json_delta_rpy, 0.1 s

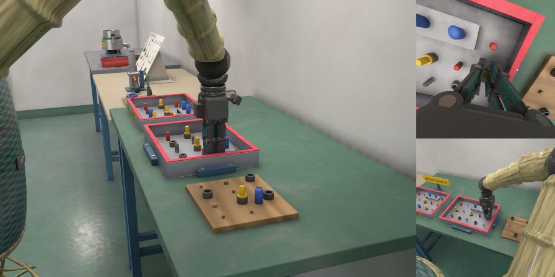R 648 116 44, 0 1 -100, 15 -99 -1, 10. Camera 480 -945 428, 14 94 -31, 99 -15 -2

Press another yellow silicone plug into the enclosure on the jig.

{"arm": {"position": {"x": 0.0, "y": -0.2, "z": -6.7}, "grip": 0.01}}
